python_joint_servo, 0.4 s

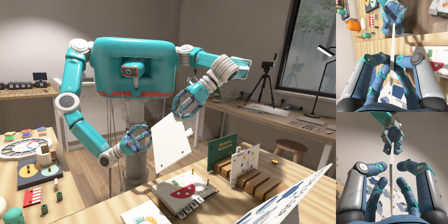R joints 43 12 -85 52 -129 -76 -96, 454 32 205, 32 70 64, 84 -53 15, 27, tips 0 -20 123, 20 0 123, 0 20 123, -20 0 123. L joints 67 51 -60 85 118 -67 8, 500 125 294, -9 -68 -73, -88 40 -26, 5, tips 0 9 120, 8 0 120, 0 -9 121, -10 0 121. Torso joints 558. Base. Camera 1086 -28 477, -94 20 -29, 19 98 5
right.servo_j([0.755, 0.214, -1.488, 0.899, -2.259, -1.331, -1.671])
right.gripper.move(0.027)
right.move_thumb(0.000, -0.020, 0.123)
right.move_index(0.020, 0.000, 0.123)
right.move_middle(0.000, 0.020, 0.123)
right.move_ring(-0.020, 0.000, 0.123)
left.servo_j([1.173, 0.898, -1.049, 1.491, 2.054, -1.164, 0.146])
left.gripper.move(0.005)
left.move_thumb(0.000, 0.009, 0.120)
left.move_index(0.008, 0.000, 0.120)
left.move_middle(0.000, -0.009, 0.121)
left.move_ring(-0.010, 0.000, 0.121)
torso.move(0.558)
base.move(0.000, 0.000, 0.000)

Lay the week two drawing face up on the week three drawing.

right.servo_j([0.788, 0.189, -1.470, 0.907, -2.242, -1.284, -1.679])
right.gripper.move(0.006)
right.move_thumb(0.000, -0.006, 0.118)
right.move_index(0.003, 0.000, 0.116)
right.move_middle(0.000, 0.004, 0.116)
right.move_ring(-0.002, 0.000, 0.116)
left.servo_j([1.173, 0.899, -1.048, 1.492, 2.054, -1.164, 0.146])
left.gripper.move(0.000)
left.move_thumb(0.000, -0.004, 0.112)
left.move_index(-0.016, -0.001, 0.101)
left.move_middle(-0.001, 0.015, 0.103)
left.move_ring(0.017, -0.001, 0.099)
